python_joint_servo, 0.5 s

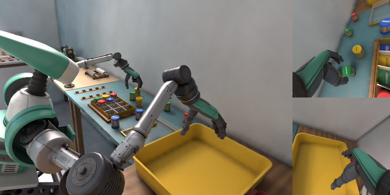R joints 141 80 -86 98 -107 95 -139, 550 -471 189, 0 0 -100, 87 -50 0, 96, tips 15 -12 123, 21 106 124, 4 106 125, -13 107 122, -28 104 102. L joints 122 47 -85 73 102 -68 -15, 700 220 90, 0 1 -100, -75 66 1, 53, tips 15 -13 125, 24 -81 126, 7 -81 125, -10 -40 66, -21 -39 59. Torso joints 78. Base. Camera 81 -819 541, 53 75 -39, 83 -56 4
right.servo_j([2.462, 1.399, -1.500, 1.709, -1.873, 1.663, -2.419])
right.gripper.move(0.096)
right.move_thumb(0.015, -0.012, 0.123)
right.move_index(0.021, 0.106, 0.124)
right.move_middle(0.004, 0.106, 0.125)
right.move_ring(-0.013, 0.107, 0.122)
right.move_little(-0.028, 0.104, 0.102)
left.servo_j([2.127, 0.812, -1.485, 1.266, 1.773, -1.191, -0.266])
left.gripper.move(0.053)
left.move_thumb(0.015, -0.013, 0.125)
left.move_index(0.024, -0.081, 0.126)
left.move_middle(0.007, -0.081, 0.125)
left.move_ring(-0.010, -0.040, 0.066)
left.move_little(-0.021, -0.039, 0.059)
torso.move(0.078)
base.move(0.000, 0.000, 0.000)

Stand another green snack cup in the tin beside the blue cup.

left.servo_j([2.093, 0.822, -1.487, 1.287, 1.758, -1.157, -0.262])
left.move_thumb(0.015, -0.012, 0.125)
left.move_middle(0.007, -0.080, 0.125)
